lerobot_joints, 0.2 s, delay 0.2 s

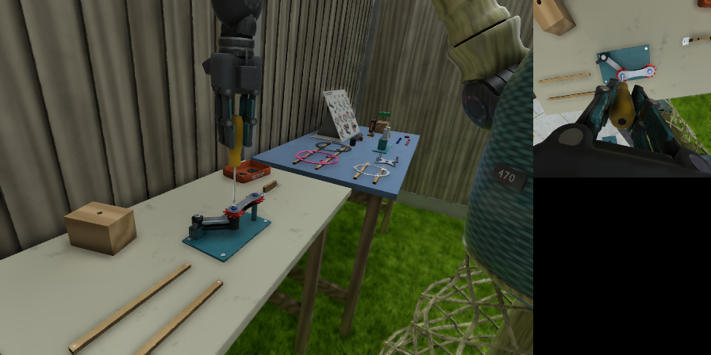R joints 149 16 26 113 -35 -50 97, 663 -113 240, 0 0 -100, -84 -54 0, 25. Torso joints 594. Camera 609 415 369, -2 -93 -38, -100 0 6
{"j1.pos": 149.1, "j2.pos": 15.5, "j3.pos": 25.9, "j4.pos": 112.6, "j5.pos": -34.6, "j6.pos": -49.6, "j7.pos": 97.5, "grip.pos": 22, "t1.pos": 593.7}

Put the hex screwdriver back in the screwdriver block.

{"j1.pos": 144.9, "j2.pos": 22.9, "j3.pos": 33.6, "j4.pos": 112.6, "j5.pos": -45.4, "j6.pos": -55.4, "j7.pos": 67.1, "grip.pos": 0, "t1.pos": 593.9}
